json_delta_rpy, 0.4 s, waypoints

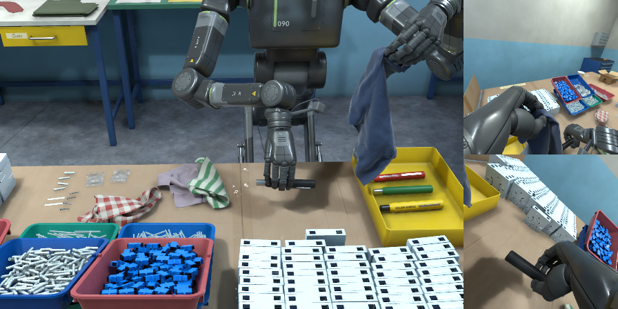R 548 -75 80, 1 -1 -100, 100 0 1, 18, tips 15 26 124, 21 60 125, 4 60 126, -13 59 122, -28 57 109. L 522 147 416, 0 -71 -70, -97 17 -18, 0, tips 16 -46 121, 21 -59 125, 4 -59 124, -12 -55 122, -28 -57 109. Base. Camera 1562 -225 808, -85 1 -53, 2 100 -1

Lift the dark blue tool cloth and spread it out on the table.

{"right": {"position": {"x": 24.9, "y": 40.8, "z": -25.9}, "rotation": {"roll": -0.1, "pitch": 0.5, "yaw": 0.0}, "grip": 0.04, "thumb": {"thumb_x": 0.8, "thumb_y": 15.1, "thumb_z": -4.2}, "index": {"index_x": -0.5, "index_y": -9.0, "index_z": -2.8}, "middle": {"middle_x": 0.2, "middle_y": -2.1, "middle_z": -0.4}, "ring": {"ring_x": 0.5, "ring_y": -1.9, "ring_z": -0.8}, "little": {"little_x": 0.1, "little_y": 0.0, "little_z": 0.0}}, "left": {"position": {"x": 2.0, "y": 5.5, "z": 6.3}, "rotation": {"roll": -0.8, "pitch": 0.1, "yaw": -0.5}, "thumb": {"thumb_x": 1.2, "thumb_y": -7.6, "thumb_z": -3.0}, "index": {"index_x": 0.0, "index_y": 7.6, "index_z": -2.5}, "middle": {"middle_x": 0.1, "middle_y": 0.0, "middle_z": -0.4}, "ring": {"ring_x": 0.0, "ring_y": -0.4, "ring_z": 0.0}, "little": {"little_x": 0.1, "little_y": -0.4, "little_z": 0.0}}}
